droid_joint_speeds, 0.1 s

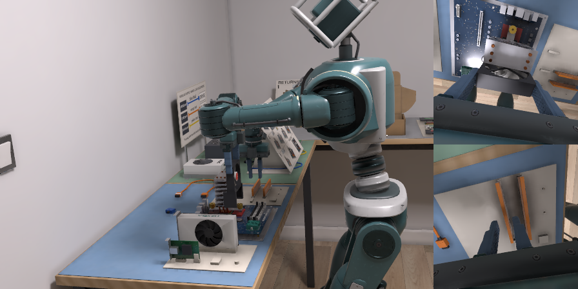R joints 70 68 -92 115 -106 75 -41, 379 -307 69, 0 0 -100, -100 1 0, 25. L joints 86 7 -90 94 -94 90 -94, 398 -50 177, 0 0 -100, -1 -100 0, 92. Torso joints 458. Base. Camera -23 1584 638, 27 -94 -22, -96 -26 -8

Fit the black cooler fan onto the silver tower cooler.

[0.00, 0.00, 0.00, 0.00, 0.00, 0.00, 0.00, 0.77, -0.04, 0.00, -0.03, 0.00, -0.04, -0.04, 0.00, 0.22, 0.000, 0.000, 0.000, 0.00]
